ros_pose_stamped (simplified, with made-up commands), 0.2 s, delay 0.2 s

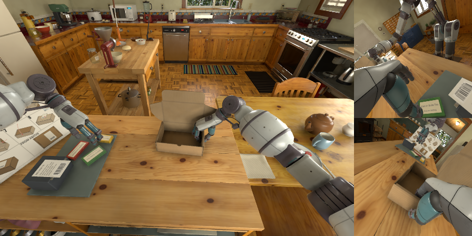R 710 -45 28, -1 0 -100, -4 100 0, 3, tips 22 48 152, 29 72 154, 6 72 152. L 534 474 149, -1 -6 -100, 18 98 -6, 82, tips 21 -7 153, 30 -109 155, 6 -109 154. Base. Head 9 41. Camera 164 13 648, 74 11 -66, 15 -99 0
right_pose: {position: {x: 0.7102, y: -0.0451, z: 0.0283}, orientation: {x: 0.022, y: -1.000, z: -0.001, w: 0.005}}
right_gripper: {position: 0.0034}
right_thumb: {thumb_x: 0.0220, thumb_y: 0.0479, thumb_z: 0.1518}
right_index: {index_x: 0.0292, index_y: 0.0719, index_z: 0.1539}
right_middle: {middle_x: 0.0061, middle_y: 0.0716, middle_z: 0.1523}
left_pose: {position: {x: 0.5339, y: 0.4738, z: 0.1489}, orientation: {x: -0.091, y: -0.995, z: 0.031, w: 0.003}}
left_gripper: {position: 0.0817}
left_thumb: {thumb_x: 0.0209, thumb_y: -0.0067, thumb_z: 0.1534}
left_index: {index_x: 0.0301, index_y: -0.1088, index_z: 0.1546}
left_middle: {middle_x: 0.0060, middle_y: -0.1088, middle_z: 0.1545}
base: {forward: 0.0000, left: 0.0000, turn_left: 0.000}
head: {pan: 0.151, tilt: 0.720}

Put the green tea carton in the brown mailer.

right_pose: {position: {x: 0.7104, y: -0.0453, z: 0.0280}, orientation: {x: 0.022, y: -1.000, z: -0.001, w: 0.005}}
right_gripper: {position: 0.0000}
right_thumb: {thumb_x: 0.0251, thumb_y: 0.0692, thumb_z: 0.1437}
right_index: {index_x: 0.0290, index_y: 0.0552, index_z: 0.1472}
right_middle: {middle_x: 0.0066, middle_y: 0.0599, middle_z: 0.1464}
left_pose: {position: {x: 0.5302, y: 0.4911, z: 0.1134}, orientation: {x: -0.164, y: -0.986, z: 0.008, w: 0.020}}
left_gripper: {position: 0.0818}
left_index: {index_x: 0.0302, index_y: -0.1090, index_z: 0.1546}
left_middle: {middle_x: 0.0060, middle_y: -0.1090, middle_z: 0.1545}
base: {forward: 0.0002, left: -0.0001, turn_left: 0.000}
